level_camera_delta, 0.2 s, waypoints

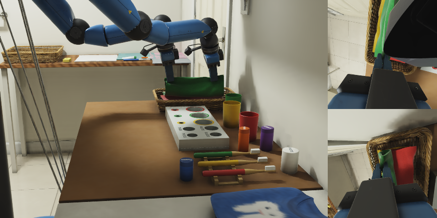R 204 329 1650, 17 92 35, 10 34 -93, 9. L 26 329 1634, 15 96 23, 11 21 -97, 7. Base. Camera 447, 0 27 96, 100 0 0

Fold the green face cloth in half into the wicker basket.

R501509490501500501497 L501508489502500500501 B500500500
